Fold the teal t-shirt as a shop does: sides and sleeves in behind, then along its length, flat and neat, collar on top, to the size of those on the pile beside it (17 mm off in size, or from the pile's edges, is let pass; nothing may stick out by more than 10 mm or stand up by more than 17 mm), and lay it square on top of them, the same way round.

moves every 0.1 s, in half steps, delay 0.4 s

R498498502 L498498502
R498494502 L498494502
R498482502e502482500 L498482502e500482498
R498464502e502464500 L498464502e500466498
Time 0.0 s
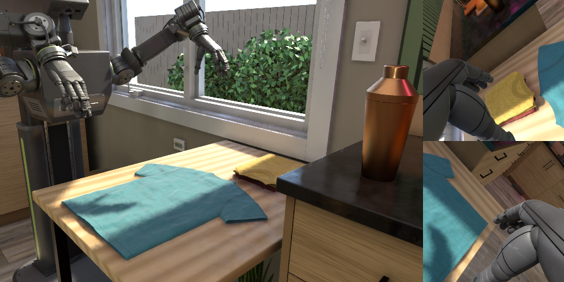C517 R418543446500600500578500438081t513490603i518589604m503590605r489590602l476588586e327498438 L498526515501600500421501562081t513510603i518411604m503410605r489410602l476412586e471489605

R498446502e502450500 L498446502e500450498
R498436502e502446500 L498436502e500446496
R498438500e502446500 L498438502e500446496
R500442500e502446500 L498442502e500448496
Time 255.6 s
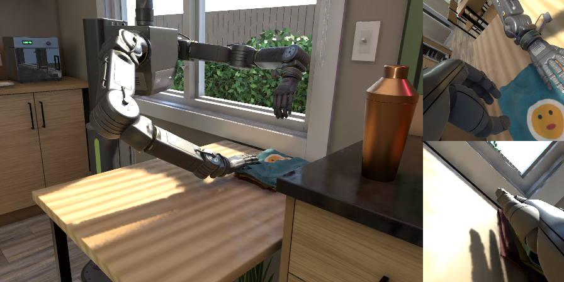C517 R524611510536585539561447559026t546587562i523621581m504631584r485622582l467604571e440546451 L557557512510599490560502580025t513479604i518442605m503442605r489441602l477440592e531517596

hold
R500502502m500499500l500499499
Rl500499499
Rm500498501l500499499
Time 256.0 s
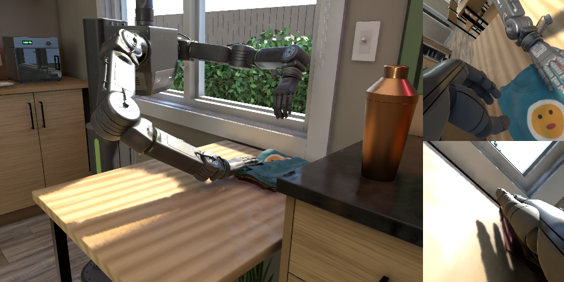C517 R524613510536585539561447559026t546587562i523621581m504631584r485622581l467604571e440547452 L557557512510599490560502580025t513479604i518442605m503442605r489441602l477440592e531517596

Rm500497502r500499501l499499498
Rl499500497
Rm500498503l499501495
Rm500499502l499501497
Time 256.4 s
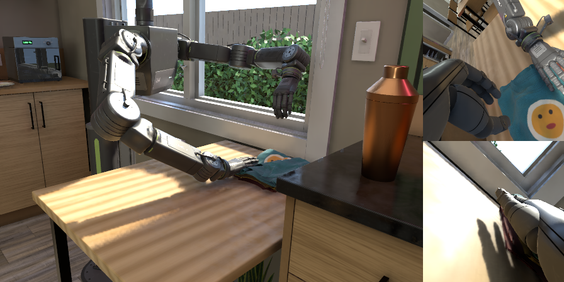C517 R525613509536585539561447559026t546587562i523621581m504630584r485622581l467603572e440548452 L557557512510599490560502580025t513479604i518442605m503442605r489441602l477440592e531517596

Rr500499501
hold
Rm500500501l500500501
Rl500499502
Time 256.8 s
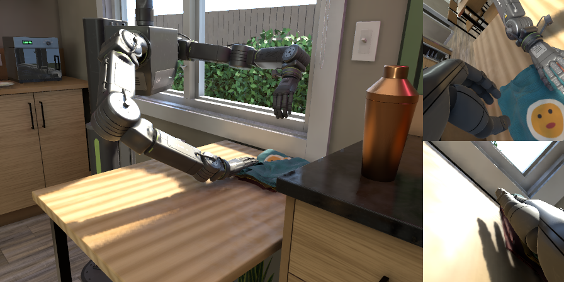C517 R525614509536585539561447559025t546587562i523621581m504628586r485622581l466604568e440548452 L557557512510599490560502580025t513479604i518442605m503442605r489441602l477440592e531517596

Rl500499503
Rm500499501
Rl500498503
Rr500498502l500498503
R500496502m499500500l500498504
R498492502l500498504
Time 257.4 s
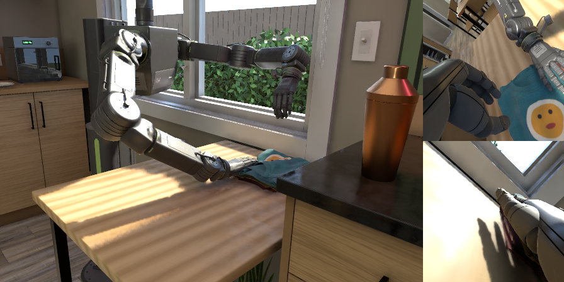C517 R524614509536585539561447559025t546587562i523621581m504629586r485622581l466605568e440548452 L557557512510599490560502580025t513479604i518442605m503442605r489441602l477440592e531517596

R498484502
R498476502l500499502
R500466502m500500499l500500499
R500460504r500501500l500500499
R502456506r500501499l500501498
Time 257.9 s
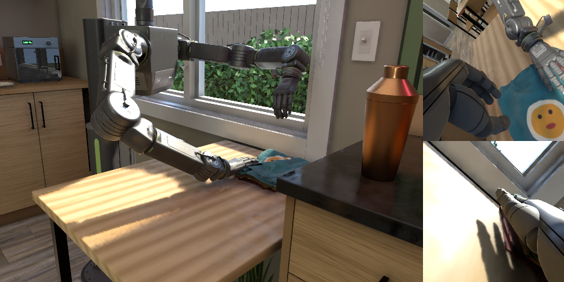C517 R525613509536585539561447559025t546587562i523621581m503628586r485621582l466604571e440547452 L557557512510599490560502580025t513479604i518442605m503442605r489441602l477440592e531517596

R504456506
R508456510
R512458512
R516464518
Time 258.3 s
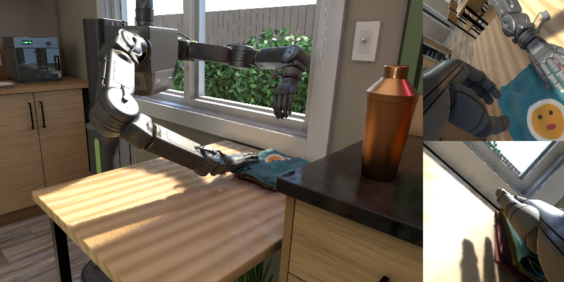C517 R525608510536585539561447559025t546587562i523621581m503628586r485621583l466601574e440544450 L557557512510599490560502580025t513479604i518442605m503442605r489441602l477440592e531517596

R522470522
R528478530
R534484534
R540490538
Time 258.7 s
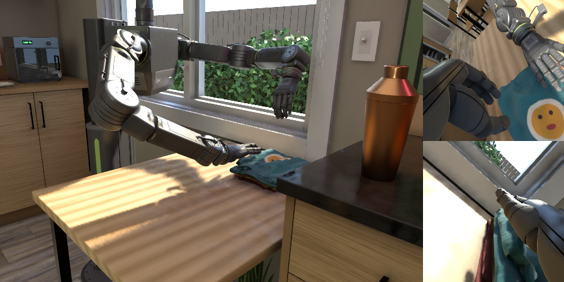C517 R526601511536585539561447559025t546587562i523621581m503628585r486619585l467601574e441539448 L557557512510599490560502580025t513479604i518442605m503442605r489441602l477440592e531517596

R542494540
R542500542
R540502540500502500500
R536504536
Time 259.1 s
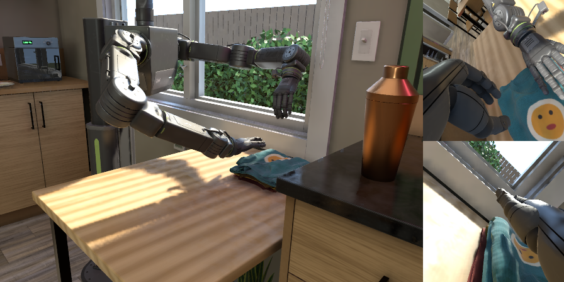C517 R531597515536585539561447559025t546587562i523621581m503628585r486619585l467601574e446538449 L557557512510599490560502580025t513479604i518442605m503442605r489441602l477440592e531517596

R530506530
R522506524
R516506518
R510504514
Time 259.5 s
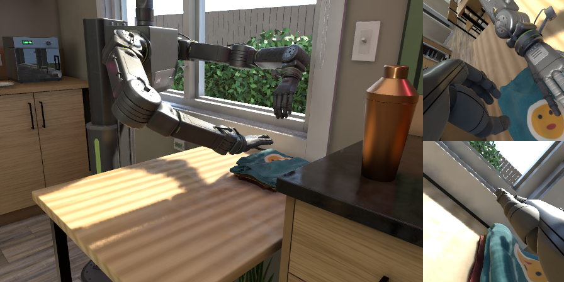C517 R538597522536585539561447559025t546587562i523621581m503628585r486619585l467602574e454540452 L557557512510599490560502580025t513479604i518442605m503442605r489441602l477440592e531517596

R506504508l500502498
hold
R500502504l500502498
Rl500501498
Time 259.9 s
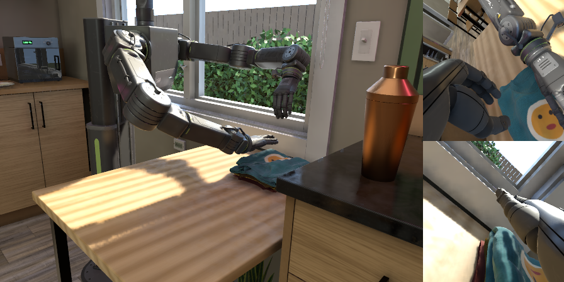C517 R543598526536585539562447558025t546587562i523621581m503628585r486619585l467602573e460542455 L557557512510599490560502580025t513479604i518442605m503442605r489441602l477440592e531517596

Rr500499500
Rr500502497
Rl500501499
hold
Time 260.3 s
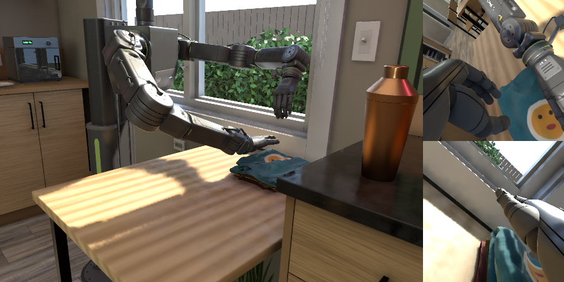C517 R544599527536585539562447558025t546587562i523621581m503628585r486619585l467603572e460542456 L557557512510599490560502580025t513479604i518442605m503442605r489441602l477440592e531517596

hold
Rl499501498
R498498502500498500500
R498500502
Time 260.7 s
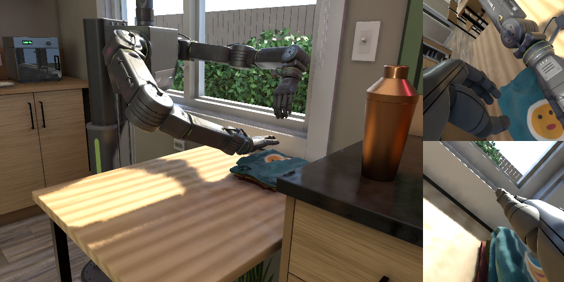C517 R544599527536585539562447558025t546587562i523621581m503628585r486618586l467603573e460543456 L557557512510599490560502580025t513479604i518442605m503442605r489441602l477440592e531517596

R498504502l500501499
R500508502
R500510502l500501499
R500512500l500501498
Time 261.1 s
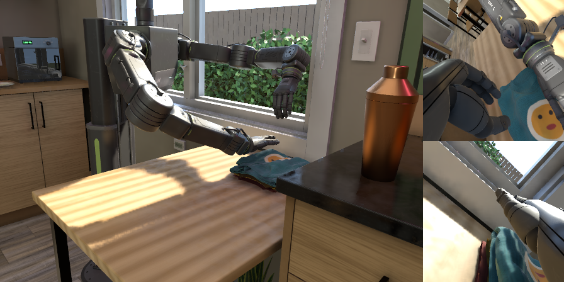C517 R544599527536585539561447559025t546587562i523621581m503628585r486619586l466603572e460543456 L557557512510599490560502580025t513479604i518442605m503442605r489441602l477440592e531517596

R498514500
R498514500
R498512502l500501499
R500512502l500501499
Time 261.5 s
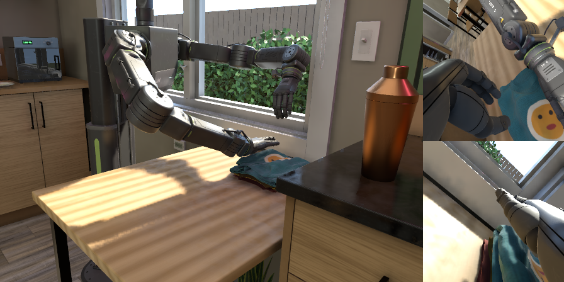C517 R544600527535585540561447559025t546587562i523621581m503628585r486619585l466604571e461543456 L557557512510599490560502580025t513479604i518442605m503442605r489441602l477440592e531517596

R500512502
R500514502l500501498
R500514502
R500514502
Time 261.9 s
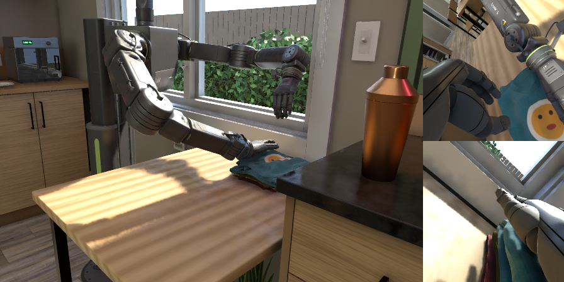C517 R544603527535585540561447559025t546587562i523621581m503628585r486619585l467603572e460545457 L557557512510599490560502580025t513479604i518442605m503442605r489441602l477440592e531517596

R500512500l500501499
R500512500l500501499
R500512500
R500514502l499501498
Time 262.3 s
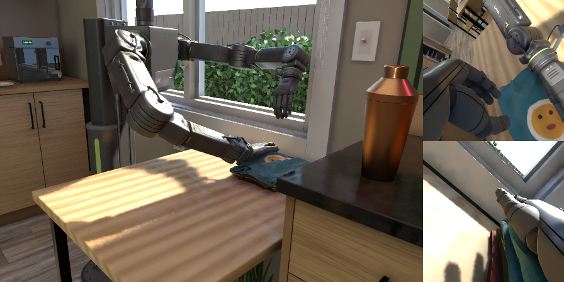C517 R544606527535585540561447559025t546587562i523621581m503628585r486619585l467603572e460547458 L557557512510599490560502580025t513479604i518442605m503442605r489441602l477440592e531517596

R500514502r500499500
R502512502r500502497
R502512500l500501499
R502514500l500501499
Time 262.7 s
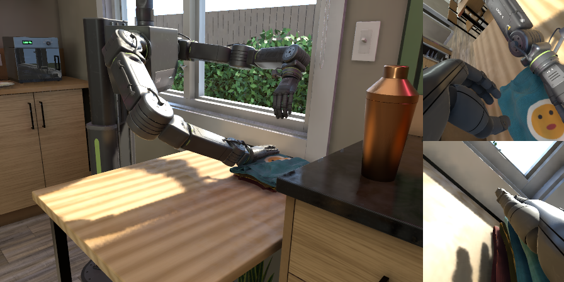C517 R544608526535585540561447559025t546587562i523621581m503628585r486619585l467604571e460549459 L557557512510599490560502580025t513479604i518442605m503442605r489441602l477440592e531517596

R500516500r499503496
R500514500r499503496l500501498
R502514500r499503496
R502514500r499503495
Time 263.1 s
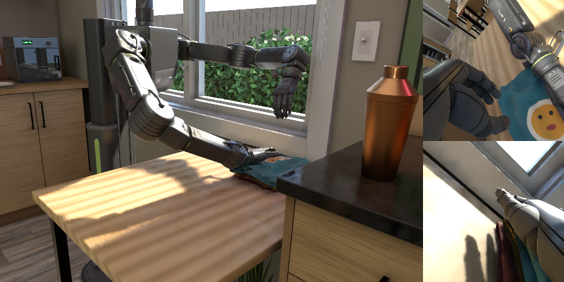C517 R545610526535585539561447559025t546587562i523621581m503628585r486619586l466603572e460550460 L557557512510599490560502580025t513479604i518442605m503442605r489441602l477440592e531517596

R502514500r500501498
R502512500r500501498l499501499
R500498502500500500500t501500500r500501497
Rr499501496l499501498
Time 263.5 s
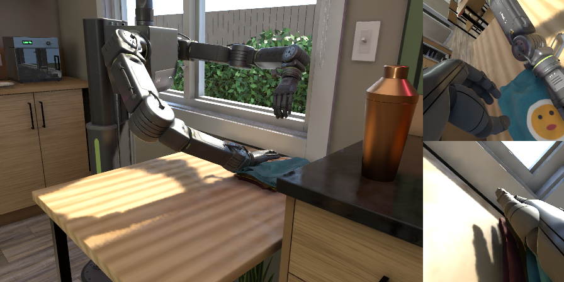C517 R545612526535585538561448559025t546587562i523621581m503628585r485620585l467603572e461551461 L557557512510599490560502580025t513479604i518442605m503442605r489441602l477440592e531517596

Rr499504492l499501498
R500502502
Rt499500500r500502498l500501497
Rr500502500l500501497
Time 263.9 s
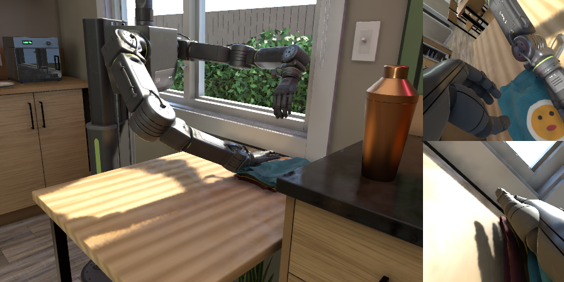C517 R545612526535586537562450560025t547587562i523621581m503628585r486620585l466604571e461551461 L557557512510599490560502580025t513479604i518442605m503442605r489441602l477440592e531517596

Rr500499504l500501496
Rl499502495 L500498502
R500500502l499502495 L498494502
R500498502r501500500l499500498 L498488502
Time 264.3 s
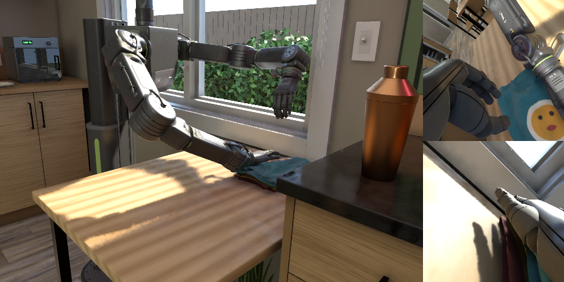C517 R545612526535586537562450560025t547587562i523621581m503629585r485623578l466604571e462550461 L557557512510599490560502580025t513479604i518442605m503442605r489441602l477440592e531517596

R500494502r500501499l500498503 L498482504498500498500
R500492502l501498505 L498474504
R500488500 L498468504498500498500
R500486500 L496460504498500498500
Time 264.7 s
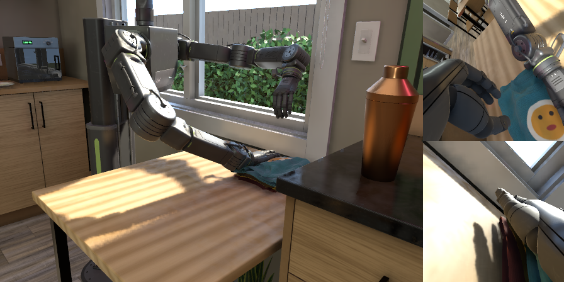C517 R545612526535586537562450560025t546587562i523621581m503629585r485623581l466606566e461550461 L557557512510599490560502580025t513479604i518442605m503442605r489441602l477440592e531517596

R498482500 L496454504496500496500e506474504
R498480502l500499501 L496448504496500496500e504464510
R498478500e502494496 L496444504496500496500e504460508
R498476500e502486492 L496440506496500496500e502464506
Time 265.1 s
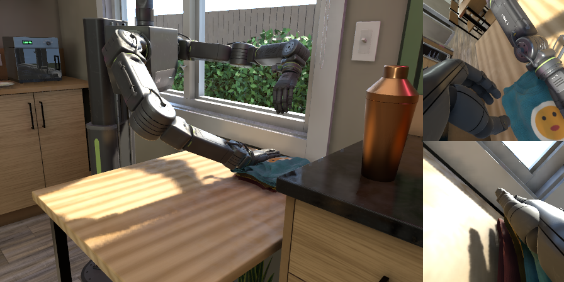C517 R545611526535586537562449560025t546587562i523621581m503629585r485623580l466604570e461549460 L557552512511599489560502580025t513479604i518442605m503442605r489441602l477440592e531515597

R498474498 L496438506496500496500e500470506
R498472500500502502500 L496436504496500496500e498472504
R494470498500506506500 L496436504496500496500e498464500
R492468500500512510500 L496436504494500496500e498458504
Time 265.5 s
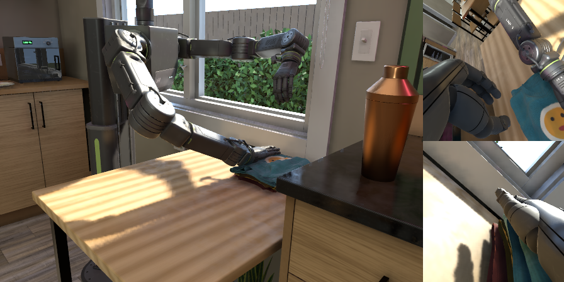C517 R545608525535586538562449560025t546587562i523621581m503629585r485623580l467603572e461548459 L557544512513598487560502580025t513479604i518442605m503442605r489441602l477440592e532509599

R488466500498516514500 L496438506e496456504
R486466500498518518500 L496442506496500496500
R486466500498520520500 L496446506496500496500
R486466498498520520500 L498450504
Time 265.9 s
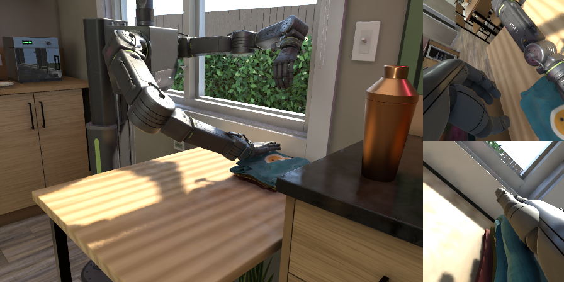C517 R545603525534586537564450558025t546587562i523621581m503629585r485623580l467603572e461544457 L557533512516598485560503580025t513479604i518442605m503442605r489441602l477440592e532504600

R486468494498522520500 L498454504496500498500
R486468492498522520500 L496460504496500498500
R486470490498522522500 L496468504e494476500
R488472486498522522500 L496474504498500498500
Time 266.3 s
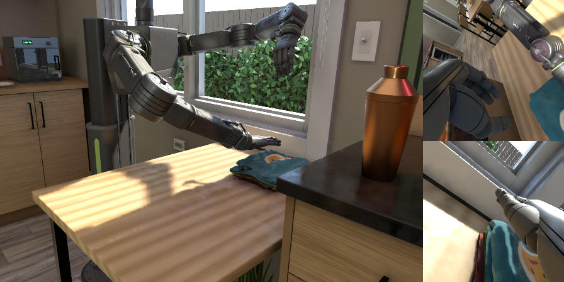C517 R542597524529590533575457551025t546587562i523621581m503629585r485623580l467603572e463536454 L557523512518597483560503580025t513479604i518442605m503442605r489441602l477440592e531497601

R488472482498524524500 L498482504
R490474480498526524500
R490474476496526524500
R492478474496524524500
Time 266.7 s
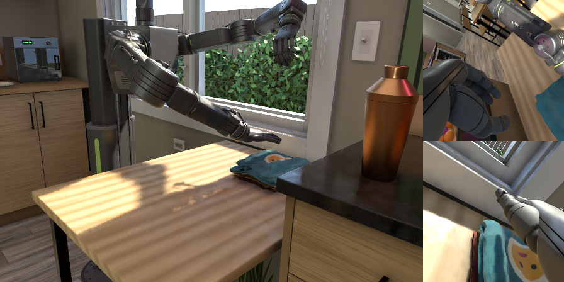C517 R540592522522593529586468540025t546587562i523621581m503629585r485623580l467603572e465527452 L556516513519596481561504579025t513479604i518442605m503442605r489441602l477440592e531493601

R494478470496524524500
R494480468498524524500 L498498504
R496480466498526524500e510448506 Le500502496
R498482462498526524500e506456504
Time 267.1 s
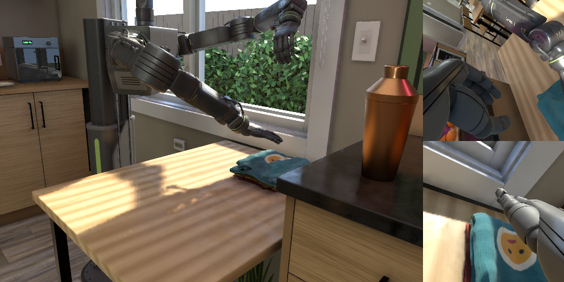C517 R538588518512596525594481527025t546587562i523621581m503629585r485623580l467603572e466518451 L556515513519596481560504580025t513479604i518442605m503442605r489441602l477440592e530491601

R502484460496526524500e506468504 Le498496498
R502486460496524524500e502478502
R504486460498524524500
R504490458498524524500
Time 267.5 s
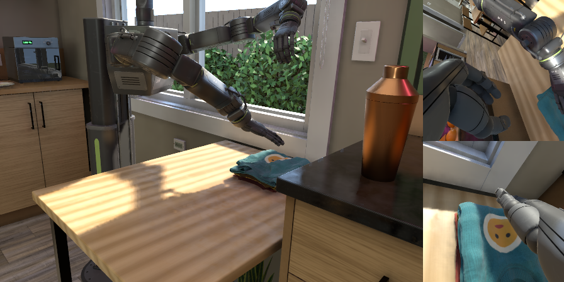C517 R537585512502597523599495512025t546587562i523621581m503629585r485623580l467603572e467509451 L556515513519596481561504580025t513479604i518442605m503442605r489441602l477440592e530491601

R508490458498524524500e506494504
R510490458496524522500e504500502
R510492460496524522500
R512492462498522520500
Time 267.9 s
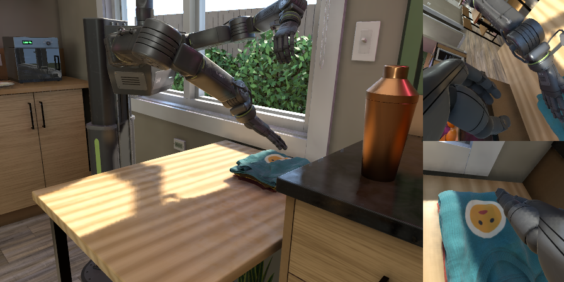C517 R537583504491597522599510497025t546587562i523621581m503629585r485623580l467603572e467504451 L556515513519596481561504579025t513479604i518442605m503442605r489441602l477440592e530490601

R512494464498522520500
R514494466498520520500
R516496468496520518500
R516496472496518518500
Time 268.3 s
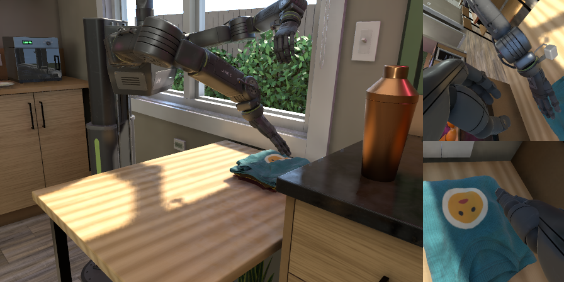C517 R539582497481596522596523483025t546587562i523621581m503629585r485623580l467603572e467503451 L556515513519596481561504580025t513479604i518442605m503442605r489441602l477440592e530490601

R516496474498518516500
R516498478498518516500
R518498480498516514500
R516498484498514514500
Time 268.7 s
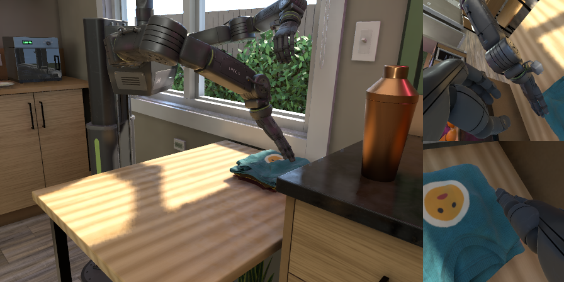C517 R542581491473593524589534471025t546587562i523621581m503629585r485623580l467603572e470502453 L556515513519596481561504580025t513479604i518442605m503442605r489441602l477440592e530490601

R516498488498514512500
R516498492498512510500
R514498494498512510500
R512498496498510508500
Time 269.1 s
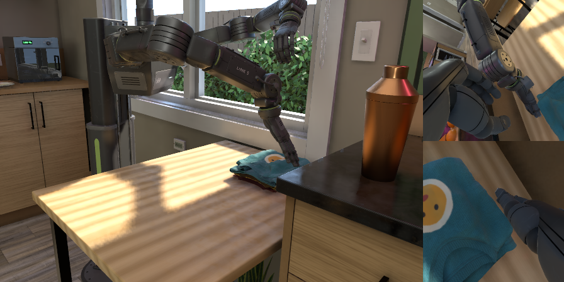C517 R545581486466590527582542462025t546587562i523621581m503629585r485623580l467603572e474502456 L556515513519596481561504580025t513479604i518442605m503442605r489441602l477440592e530490601

R510498496498508508500
R508500496498506506500
R508500498500506506500
hold
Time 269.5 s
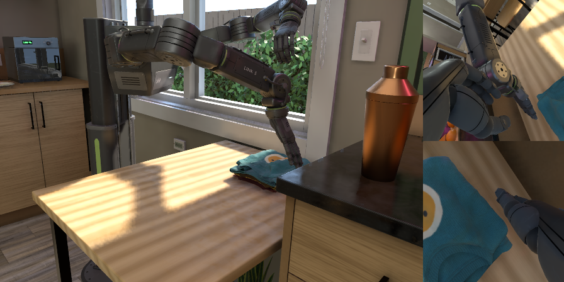C517 R547580485462588529576547455025t546587562i523621581m503629585r485623580l467603572e478503458 L556515513519596481561504580025t513479604i518442605m503442605r489441602l477440592e530490601

R504498500
R502498502498502500500
R500498502
hold
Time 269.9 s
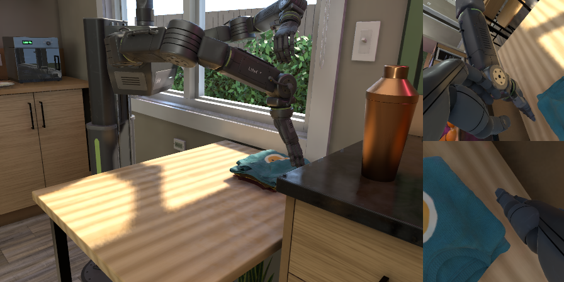C517 R549581484460586530572550452025t546587562i523621581m503629585r485623580l467603572e481504461 L556515513519596481561504580025t513479604i518442605m503442605r489441602l477440592e530490601

hold
R498500502498500502500
R498502502
R498504502
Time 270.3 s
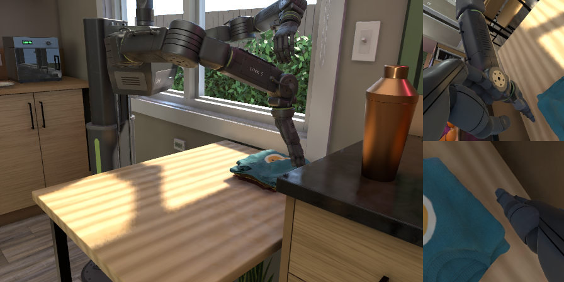C517 R550581484460586530571550451025t546587562i523621581m503629585r485623580l467603572e482504461 L556515513519596481561504580025t513479604i518442605m503442605r489441602l477440592e530490601

R498506502498498500500
R498510502
R498512502
R498514502
R496516502e506504506
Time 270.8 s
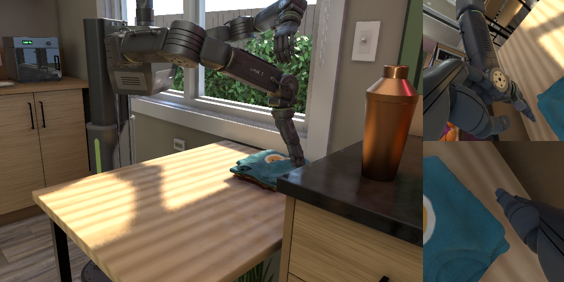C517 R550581484459586529571550450025t546587562i523621581m503629585r485623580l467603572e482504462 L557515513519596481561504580025t513479604i518442605m503442605r489441602l477440592e530490601

R496516502
R496514504
R498514504
R496512504
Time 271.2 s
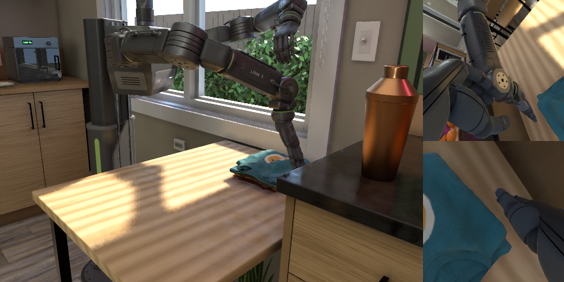C517 R550583483459587529571550451025t546587562i523621581m503629585r485623580l467603572e482505462 L556515513519596481561504580025t513479604i518442605m503442605r489441602l477440592e530490601

R496510504
R494508504
R494508506
R492506506
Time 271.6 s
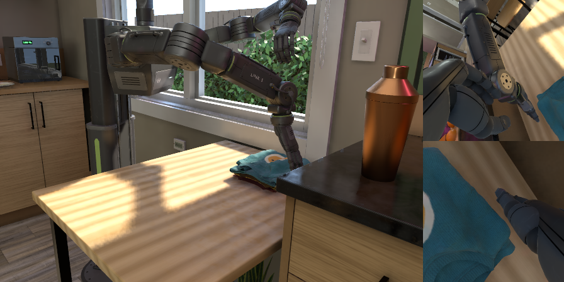C517 R549586484459587529571550451025t546587562i523621581m503629585r485623580l467603572e483506463 L556515513519596481561504580025t513479604i518442605m503442605r489441602l477440592e530490601

R492504508
R492502510
R492502510
R490500512
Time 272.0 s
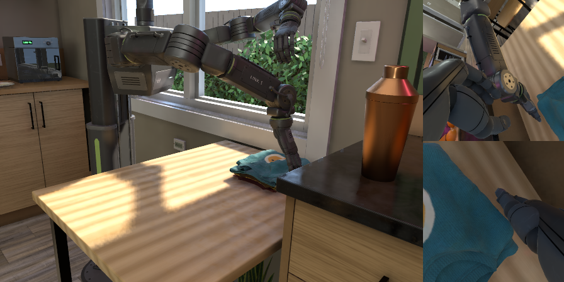C517 R549588484459587529571550451025t546587562i523621581m503629585r485623580l467603572e483507463 L556515513519596481561504580025t513479604i518442605m503442605r489441602l477440592e530490601

R488500512
R488498512
R490498510
R490498510
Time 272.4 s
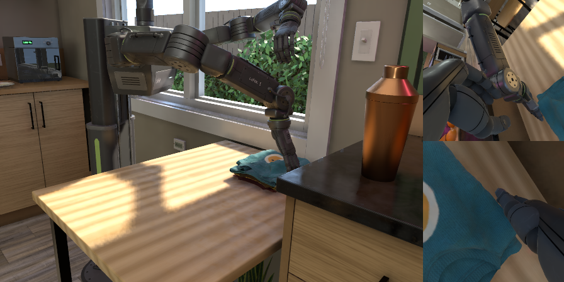C517 R548589485459587528571550451025t546587562i523621581m503629585r485623580l467603572e483507462 L556515513519596481561504580025t513479604i518442605m503442605r489441602l477440592e530490601

R492498510
R492498508
R494498508
hold
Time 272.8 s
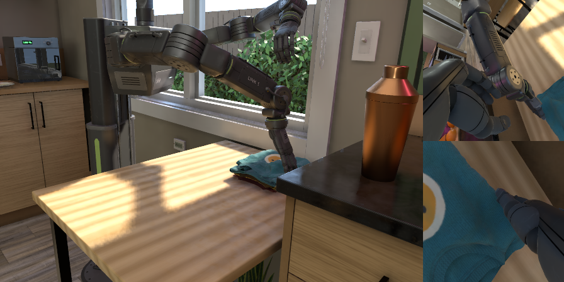C517 R546589487459587529571550451025t546587562i523621581m503629585r485623580l467603572e482506462 L556515513519596481561504580025t513479604i518442605m503442605r489441602l477440592e530490601

hold
hold
hold
hold
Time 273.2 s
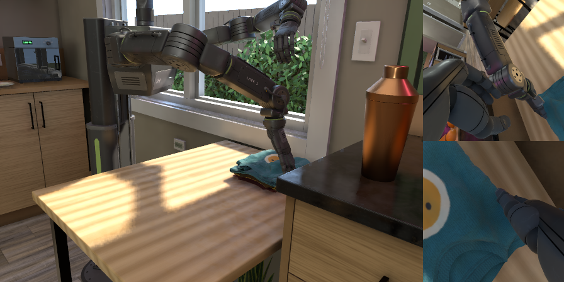C517 R545589488459587528571550451025t546587562i523621581m503629585r485623580l467603572e482506461 L556515513519596481561504580025t513479604i518442605m503442605r489441602l477440592e530490601

hold
R498498500500502500500
R500498500
R504498496
R508496494
R510494490
R510492488
R510492488
